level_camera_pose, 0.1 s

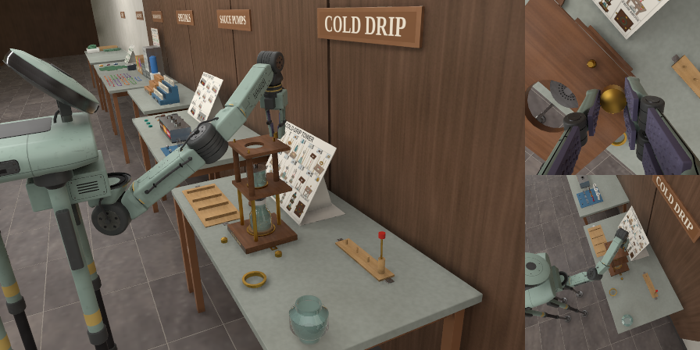R 20 437 1476, 3 99 11, 92 1 -38, 24. Base. Camera 854, -3 38 93, 100 7 0
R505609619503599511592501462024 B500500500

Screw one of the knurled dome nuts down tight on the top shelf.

R503611627503600508593501463014
